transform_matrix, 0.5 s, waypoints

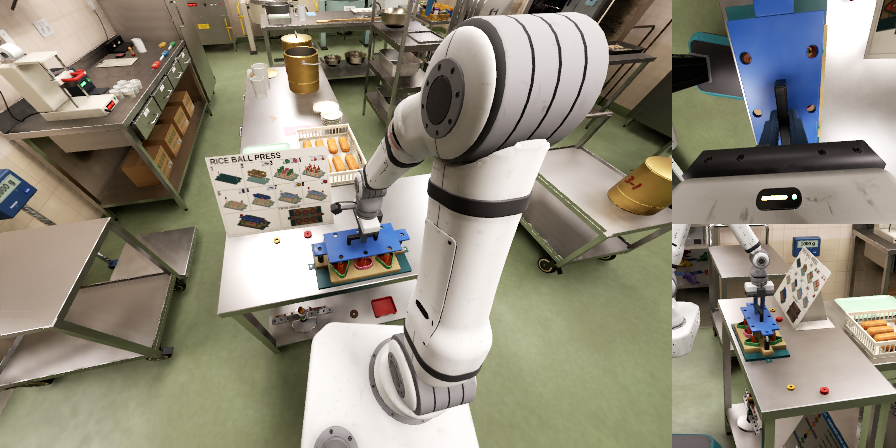R 427 90 137, 0 0 -100, 97 25 0, 14. Camera 0 154 735, 62 3 -78, 5 -100 0
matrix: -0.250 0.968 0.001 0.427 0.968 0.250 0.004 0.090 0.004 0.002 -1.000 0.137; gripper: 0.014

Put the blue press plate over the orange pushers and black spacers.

matrix: -0.250 0.968 0.001 0.427 0.968 0.250 0.004 0.090 0.004 0.002 -1.000 0.133; gripper: 0.000
